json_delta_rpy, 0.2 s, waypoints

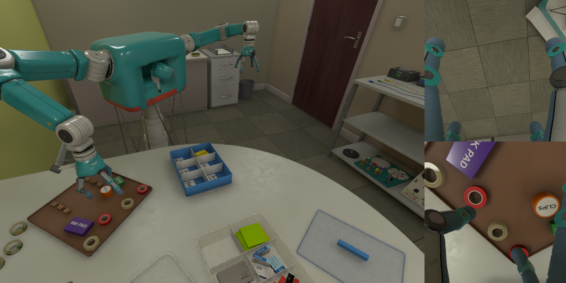R 346 -534 115, 7 -3 -100, -20 98 -4, 59, tips 0 -36 123, 92 0 113, 0 36 123, -96 0 108. L 363 455 275, 0 0 -100, 0 -100 0, 126, tips 0 73 123, 73 0 123, 0 -73 123, -73 0 123. Base. Camera 937 -741 645, -47 68 -56, 82 57 0

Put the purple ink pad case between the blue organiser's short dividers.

{"right": {"position": {"x": -13.7, "y": -57.2, "z": -7.9}, "rotation": {"roll": 0.4, "pitch": 3.0, "yaw": 5.4}, "thumb": {"thumb_x": 0.0, "thumb_y": -0.2, "thumb_z": 0.0}, "index": {"index_x": 4.2, "index_y": 0.0, "index_z": -4.2}, "middle": {"middle_x": 0.0, "middle_y": 0.7, "middle_z": -0.1}, "ring": {"ring_x": -0.1, "ring_y": 0.0, "ring_z": -0.1}}, "left": {"position": {"x": 0.1, "y": 0.0, "z": 0.0}}}
